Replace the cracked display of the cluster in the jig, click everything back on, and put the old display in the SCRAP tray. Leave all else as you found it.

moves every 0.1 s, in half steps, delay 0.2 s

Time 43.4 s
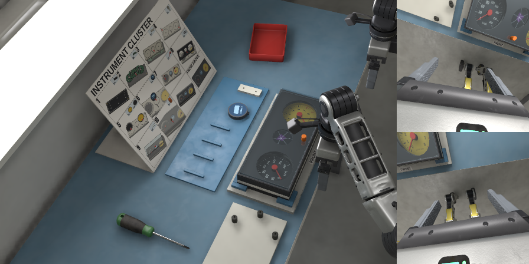C551 R595774515500600500536500593110e638736570 L553770436500600500536500593110e581746376

hold
B504500500
B513500501
B526500501
B539500502
B550500503
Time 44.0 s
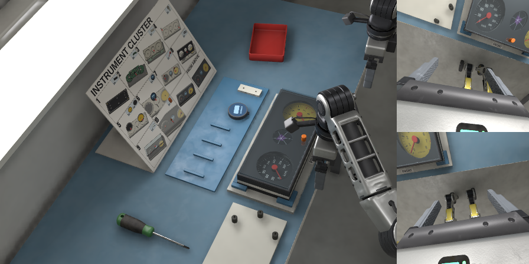C551 R592774515500600500536500593110e636736571 L550770437500600500536500593110e579746377

B558500503
B562500503
B563500503
B562500503
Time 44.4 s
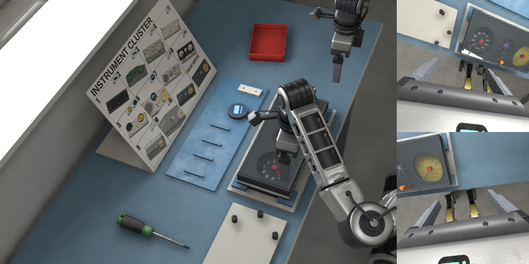C551 R571774523500600500535500594110e616736578 L530770444500600500535500594110e561746383

B557500503
B550501503
B541501502
B529500501
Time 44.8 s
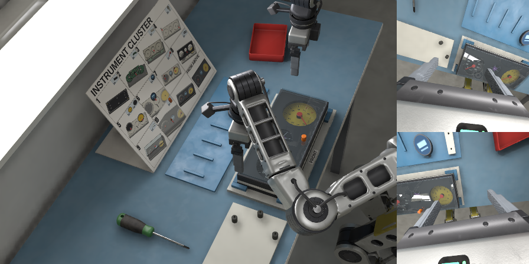C551 R546774531500600500534500594110e590736587 L505770452500600500534500594110e537746392

B516500501
hold
hold
hold
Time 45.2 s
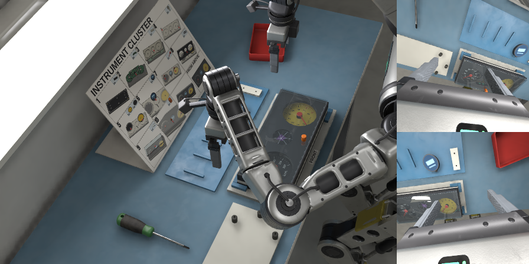C551 R535774534500600500534500594110e577736591 L495770455500600500534500594110e524746396

hold
hold
hold
R506504500500514500466e507488504 L514504507500488500480e503494495
R513508503500530500500e513480509 L531510515500476500500e502486493
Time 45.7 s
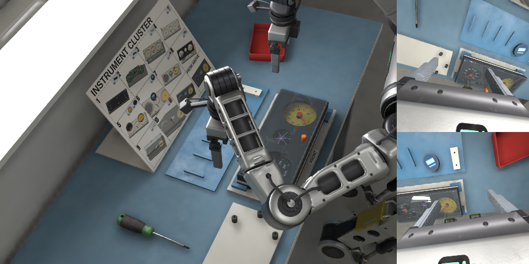C551 R536774534500600500534500594110e577736591 L495770454500600500534500594110e524746396

R521510503500536500500e516486513 L545516522500472500500e502482491
R526514504500534500500 L556520527500470500500e504476491
R530518505500534500500e512500507 L568526533500470500500e502472493
R534520506500534500500e520508516 L575526535500472500500e498476500
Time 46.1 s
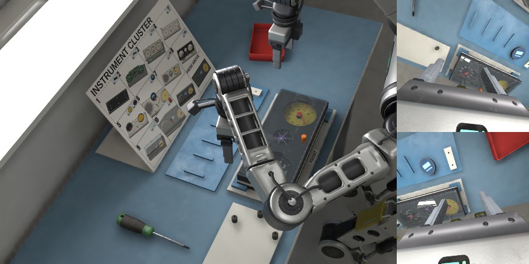C551 R538776534500600500550500587076e579733593 L501772457500600500520500598090e525743394

R539522507500536500500 L575528535502472500500e494494510
R541522506500536500500 L575528537501470498500e489504521
R538522505500534500500 L577528536501470498500
R536522505500534500500 L577528536500472500500
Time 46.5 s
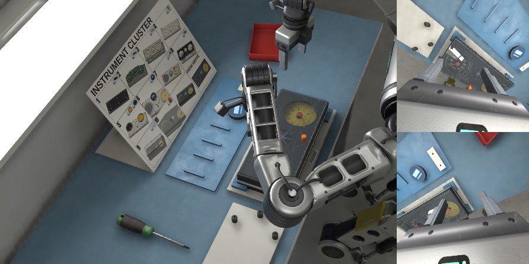C551 R545780536500600500570500571076e583735596 L516778465499600500499500600090e524739395

R532518506500534500500 L573526535500472500500
R528516505500534500500 L570526534500470498500
R524514504500534498500 L561522530501470498500
R521512503500534498500 L549518525502472500500
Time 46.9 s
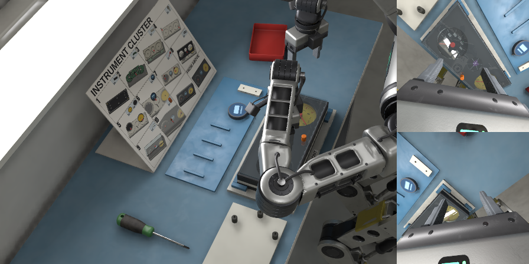C551 R553784537499600500586500551076e588737599 L532784473499600500477500597090e521741403

R515508500500536500500 L537514517500472500500
R510506500500532500500 L526510512500472500500
R506504500500520500500 L514504507500482500500
R504502501 L507502502
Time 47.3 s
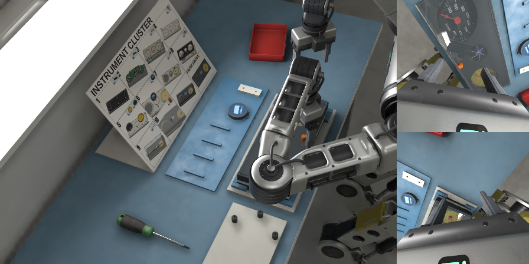C551 R558787538500600500596500526076e591738601 L544788478500600500457500590090e518743411

hold
hold
hold
hold
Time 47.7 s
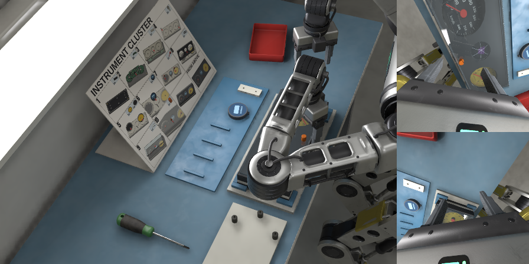C551 R559787538500600500598500518076e592738601 L546789479500600500450500586090e517743414

hold
L501516498500500500460
L503532495500500500460
L503536495500502500460
L502530500500502500469
L500518500
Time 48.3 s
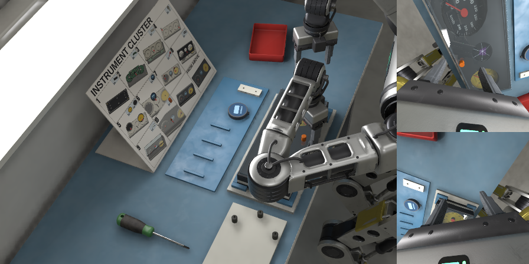C551 R559787538500600500598500518076e592738601 L546791479500600500450500586077e517745413

hold
hold
L500500500502500500478
hold
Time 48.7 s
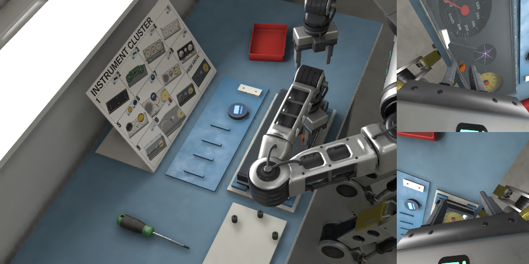C551 R558787538500600500598500518076e592738601 L546796478500600500450500587030e518747412

L500500502500500500500
hold
hold
hold
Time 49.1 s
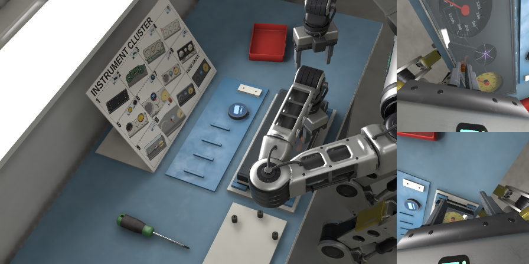C551 R558787538500600500598500518076e592738601 L546796478500600500450500587013e518747412

L500494500
L500488500
L500480500
L500476500
L500484500
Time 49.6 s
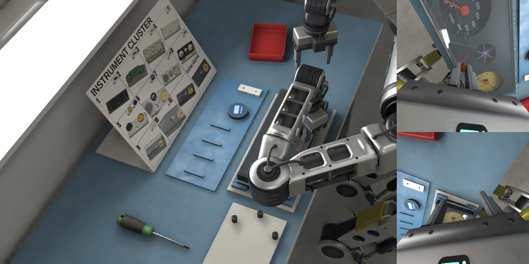C551 R558787538500600500598500518076e592738601 L546796478500600500450500587013e518747412

L500494500
hold
hold
R498502492500516500500 L488500486500486500500
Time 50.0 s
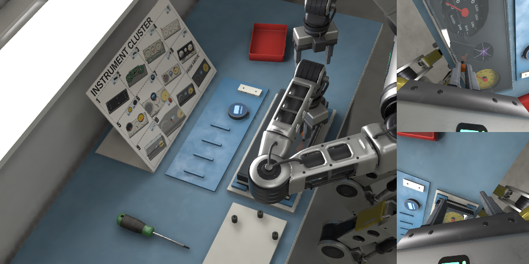C551 R558787538500600500598500518076e592738601 L546792478500600500450500587013e518745412

R494504485500530500500 L474498469500470500500
R490504478500536500500 L457498453500464500500
R489506472500536500500 L448498441500464500500
R487510466500536500500 L440496433500464500500
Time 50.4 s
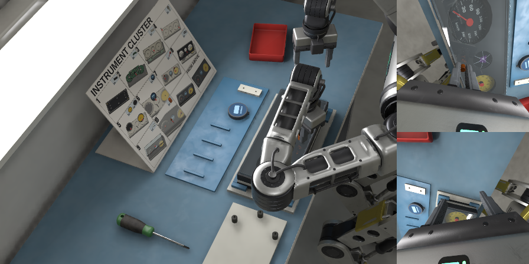C551 R558788536500600500600500504076e590738601 L542791474500600500439500579013e519745408

R487516464500536500500 L435496428500464500500e549488416
R487526466500536500500e468504479 L435496428498464500500e549486424
R489534472500536500500 L435496428498466500500
R494536483500530502500 L435502428500472500500
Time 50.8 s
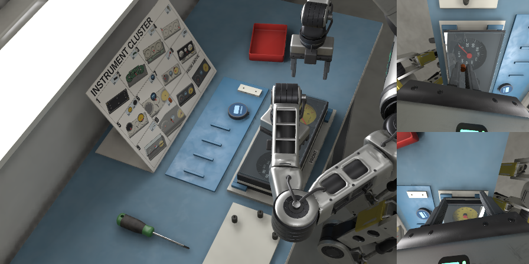C551 R555790529500600500598500480076e583739596 L531791461500600500422500562013e528744389

R498538490500522500500 L439512431500480500500
R499534494498512500500 L459536452499488502500
R500530498 L480556478
R500524500 L495558495
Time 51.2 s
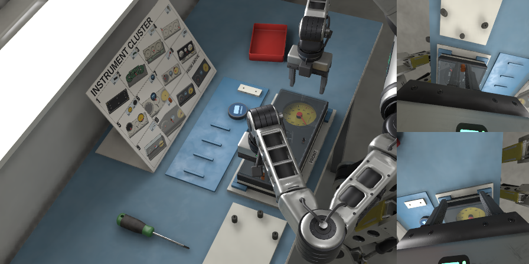C551 R554799525501600500591500457076e579742593 L516792444501600500410500543013e539743377

R500518498 L500544502
R496510491 L504524509
R492504485 L508508516
R491500482 L509500518
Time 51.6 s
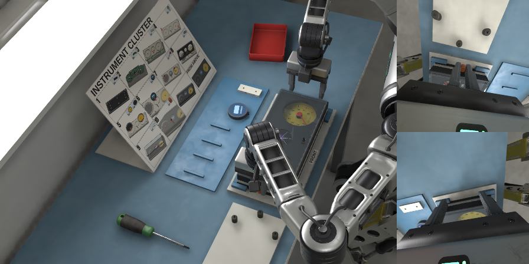C551 R554803524500600500590500457076e579745592 L515803443500600500410500543013e540746376

R491500482 L509500518
L508500516
R492500484 L508500516
hold
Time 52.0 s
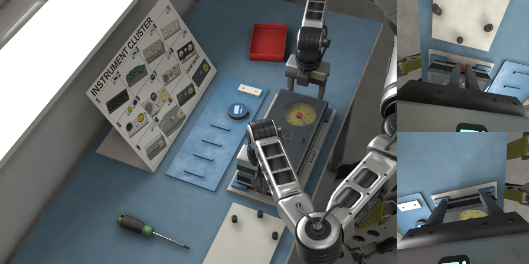C551 R553804523501600502590500457076e576746590 L516804445499600498409500542013e538746377

hold
R488500476
R484500469
R484496469 L509496518507502496500
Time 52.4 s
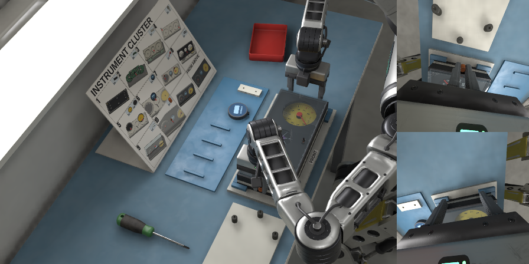C551 R553804523501600502590500457076e575745589 L516804445499600497409500542013e538746378

R484494469 L509494518
R484490469 L509490518
R484486471 L509486518
R488486478
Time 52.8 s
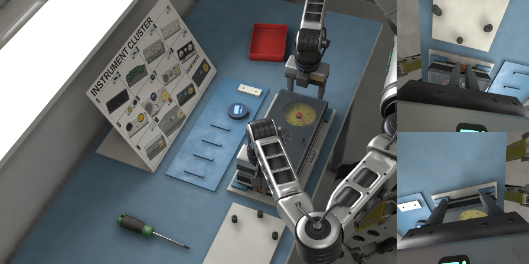C551 R553804523502600505590500457076e574745588 L516804445499600497409500542013e538746378

R492488484 L511494518
R494492485
hold
L509498518
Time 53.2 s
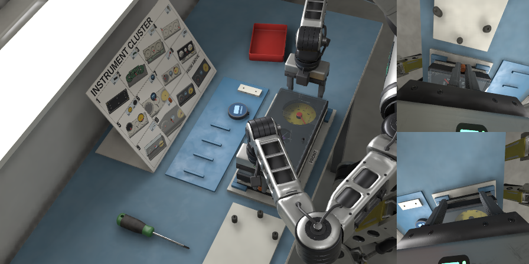C551 R553802522502600503590500457076e575745589 L516802445499600498409500542013e538746377

hold
hold
R492476485 L508478516
R490452484 L506454517
R479432481 L495432514
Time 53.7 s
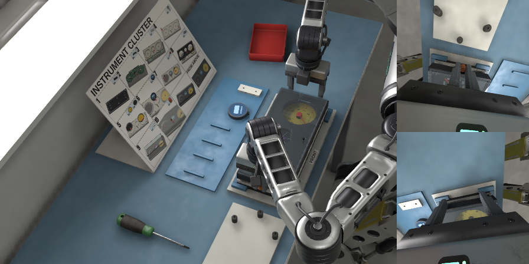C551 R553802522502600502590500457076e575745589 L516802445499600498409500542013e538746377

R461426477 L480428509
R430446468 L447450501e488480509
R403476460 L420478493
R390492457 L405494491
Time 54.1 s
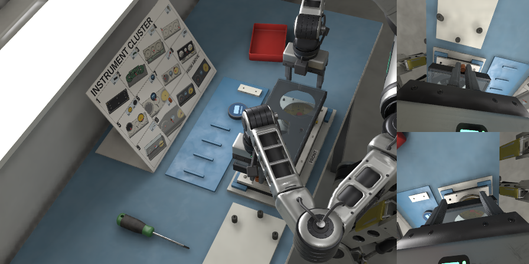C551 R550790522502600502590500457076e574739588 L513790444499600498409500542013e537743378

R388494458 L403498491
R388496458 L403498491
R388496456 L403498489
R388496456 L403498489
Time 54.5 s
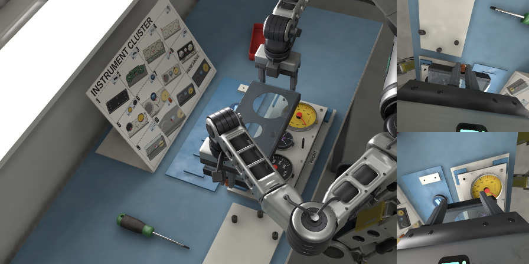C551 R529787516502600502590499457076e565737577 L492787439500600498409501542013e534742381

R390498457 L403498491
R395510458 L406510495
R402524461 L414526495
R423552466 L434552500
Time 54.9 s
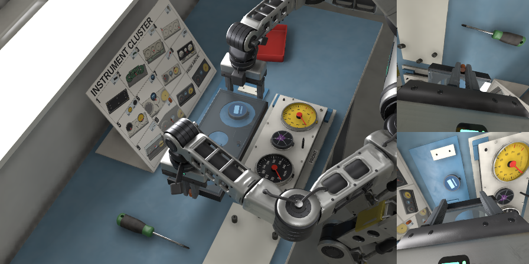C551 R507788510502600502591499458076e557737560 L470788432500600498409501542013e527742390

R448576472 L458576506
R472580478 L481580513
R487570481 L496572517
R494552483 L505552519
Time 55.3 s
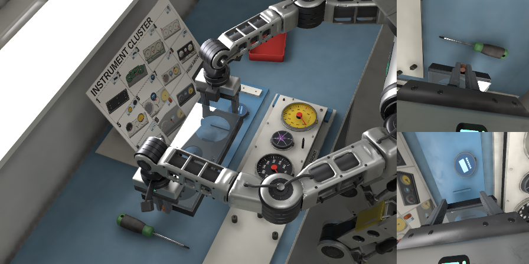C551 R492796506502600502591499458076e553742542 L456796428500600499409501542013e522745401

R496534484 L506536517
R501516498 L497518505
R509502512 L487506491
R508500516 L488498486
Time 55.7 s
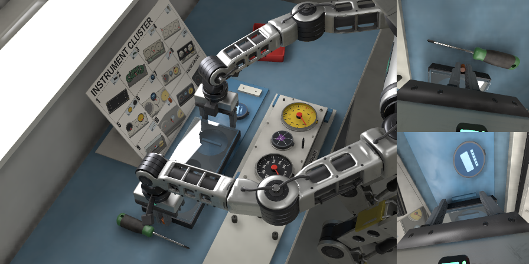C551 R490811506501600502591499458076e553749539 L454811428499600498409500542013e521750402

L494498491
hold
L500500498
R500498500
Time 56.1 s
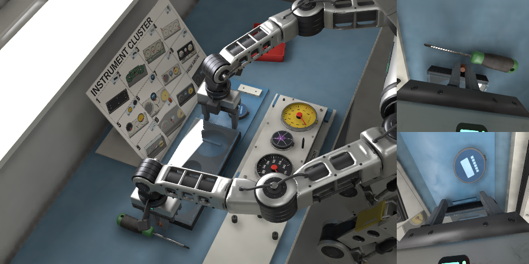C551 R492811508500600500590500457076e553749545 L452811427500600500410500543013e521750404

R500480500
R500458500
R504434499500496500500
R513420493502492500500
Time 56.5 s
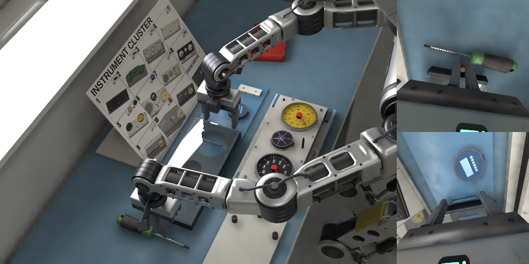C551 R492809508500600500590500457076e553748545 L452811426500600500410500543013e521750404

R540432478500482500500
R568458460500470500500
R585482452500466500500
R592498446500464498500
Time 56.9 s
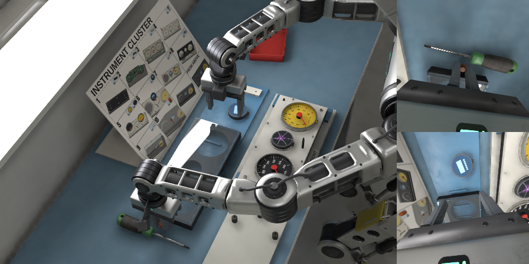C551 R495795505500600500593500464076e553741549 L452811426500600500410500543013e521750404

R594506446500464498500
R592506446500464498500
R585506452500464498500
R574506459500464498500
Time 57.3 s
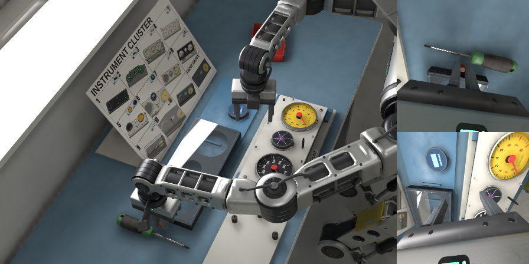C551 R514793495499600500599501489076e555740555 L452811426500600500410500543013e521750404

R554506468500466498500
R536504479500466498500
R521502486500478500500
R511500493500492500500
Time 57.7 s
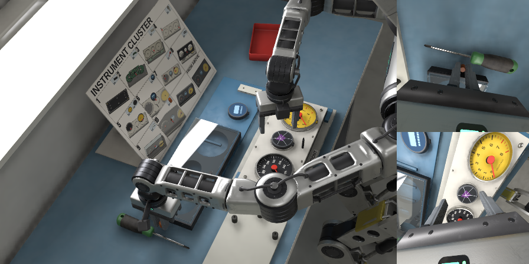C551 R531794486500600500598500518076e555740554 L452811426500600500410500543013e521750404

hold
R500500500
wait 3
R500522500
R500544498
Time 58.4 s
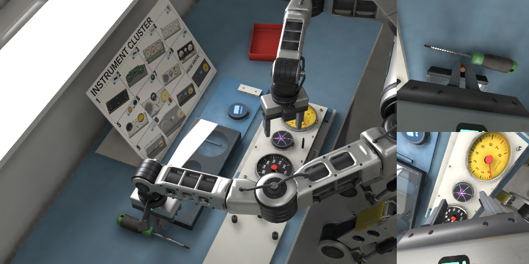C551 R533794485500600500597500525076e554740553 L452811426500600500410500543013e521750404

R500548498
R500540500
R500524500
hold
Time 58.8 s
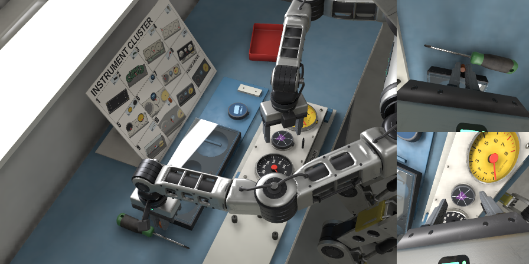C551 R533801484500600500597500525076e554744553 L452811426500600500410500543013e521750404

hold
R500500500500500500464
hold
hold
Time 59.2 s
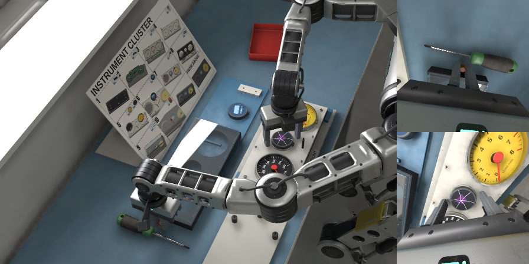C551 R533804484500600500597500525076e555746553 L452811426500600500410500543013e521750404

hold
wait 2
R500476500
R499452504
R500436525
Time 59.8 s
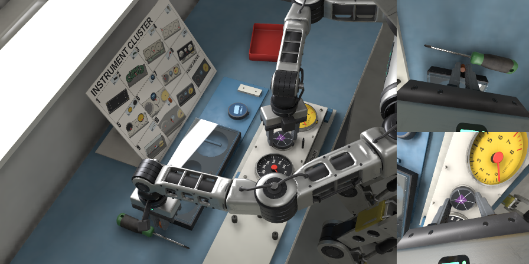C551 R533804484500600500597500525056e555746553 L452811426500600500410500543013e521750404

R500436549
R498462581500494500500
R499492601500488500500
R499508610501486498500
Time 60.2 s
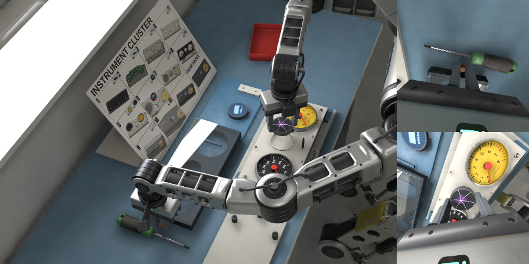C551 R533792490499600500597501525056e556739558 L452811426500600500410500543013e521750404

R499510612501484498500
R499512612502482500500
R499512612500482500500
R500512609500484500500
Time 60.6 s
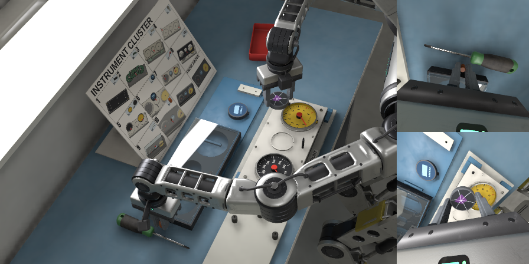C551 R532792512500600500594500535056e565740577 L452811426500600500410500543013e521750404

R500510609500484500500
R499510610502484500500
R497510612502484500500
R499512612502482500500e560496541
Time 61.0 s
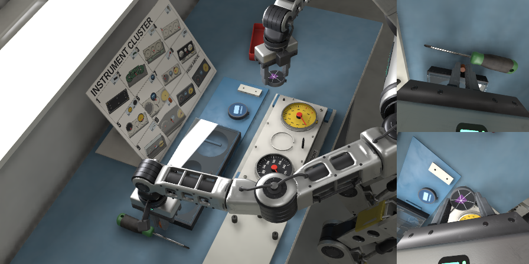C551 R532795533500600499589501545056e578741592 L452811426500600500410500543013e521750404

R499512610500482500500
R499510610500484500500
R499510610500484500500
R498510599502484500500
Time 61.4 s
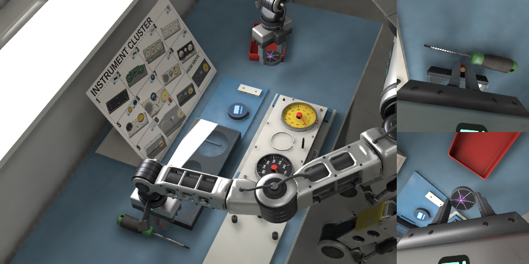C551 R531797560500600500582500558056e591742601 L452811426500600500410500543013e521751404

R499508587502486500500
R501506570500490500500
R500504551
R499502527
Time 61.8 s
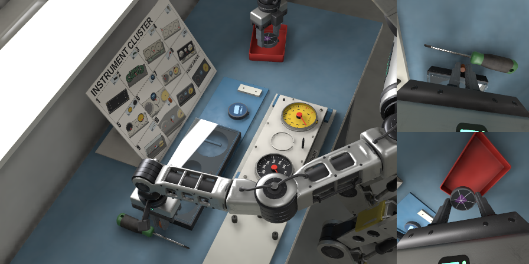C551 R531799582500600500575500566056e599743605 L452811426500600500410500543013e521750404

hold
hold
hold
hold
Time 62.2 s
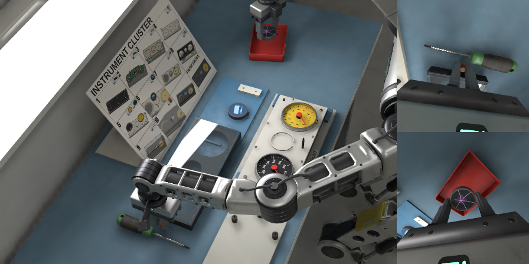C551 R531800589500600500574500568056e601743606 L452811426500600500410500543013e521750404

hold
hold
R501500498
hold
R500500500
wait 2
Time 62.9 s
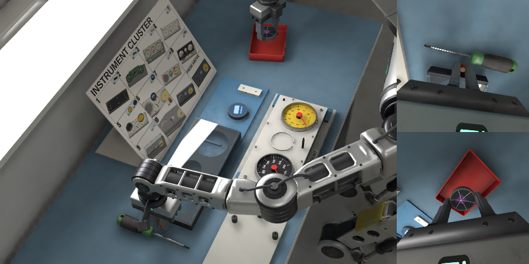C551 R531800589500600500574500568056e601743606 L452811426500600500410500543013e521750404

R501516498
R503534497
R503546497500502500500
R502548500
R502540500
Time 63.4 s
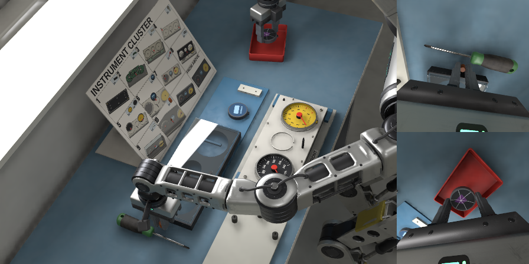C551 R531804588500600500574500568056e601744606 L452811426500600500410500543013e521750404

R502528500500500500514
R500514500
hold
hold
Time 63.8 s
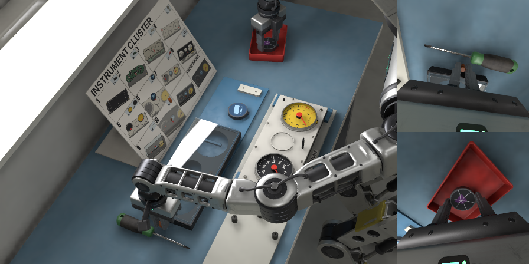C551 R532812588500600500574500567056e601747605 L452811426500600500410500543013e521750404

hold
hold
R500478500500500500506
R500452498e500474502
R496428491
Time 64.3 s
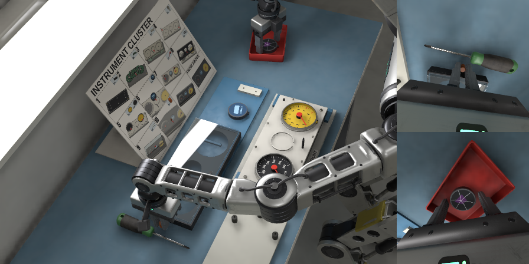C551 R531813588500600500574500567070e601748605 L452811426500600500410500543013e521750404

R490420478
R476440446500502500500
R465470418502506500500
R459496401502508500500
